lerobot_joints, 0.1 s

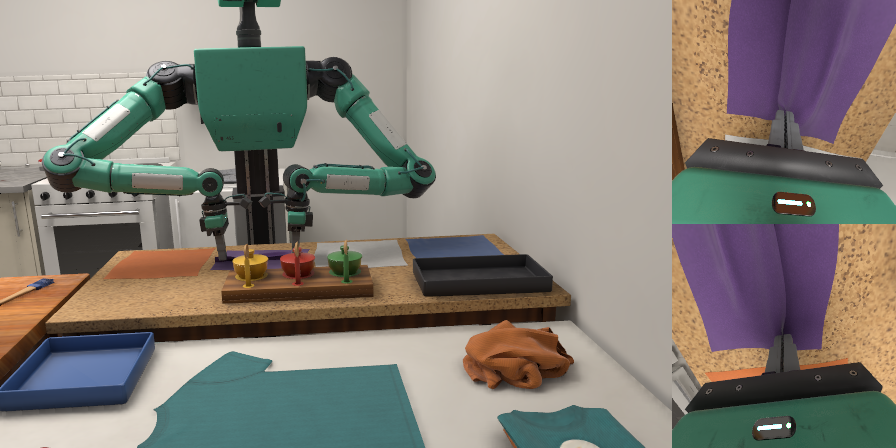R joints 51 41 -97 127 -135 79 6, 327 -115 24, 1 8 -100, 100 -9 1, 2. L joints 31 35 -72 124 41 -93 162, 343 88 24, 0 -8 -100, -100 9 0, 2. Torso joints 789. Base. Camera 1919 -21 503, -96 14 -25, 15 99 -3
{"right_j1.pos": 50.9, "right_j2.pos": 41.0, "right_j3.pos": -97.1, "right_j4.pos": 127.4, "right_j5.pos": -134.6, "right_j6.pos": 79.0, "right_j7.pos": 6.0, "right_grip.pos": 2, "left_j1.pos": 30.6, "left_j2.pos": 34.8, "left_j3.pos": -72.3, "left_j4.pos": 123.7, "left_j5.pos": 40.8, "left_j6.pos": -92.9, "left_j7.pos": 162.3, "left_grip.pos": 2, "t1.pos": 788.6, "forward.pos": 0.0, "left.pos": 0.0, "turn_left.pos": 0.0}

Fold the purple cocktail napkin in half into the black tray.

{"right_j1.pos": 50.9, "right_j2.pos": 40.9, "right_j3.pos": -97.1, "right_j4.pos": 126.2, "right_j5.pos": -134.6, "right_j6.pos": 78.3, "right_j7.pos": 5.2, "right_grip.pos": 0, "left_j1.pos": 30.7, "left_j2.pos": 34.5, "left_j3.pos": -72.5, "left_j4.pos": 122.5, "left_j5.pos": 40.6, "left_j6.pos": -92.2, "left_j7.pos": 161.8, "left_grip.pos": 3, "t1.pos": 788.8, "forward.pos": 0.0, "left.pos": 0.0, "turn_left.pos": 0.0}
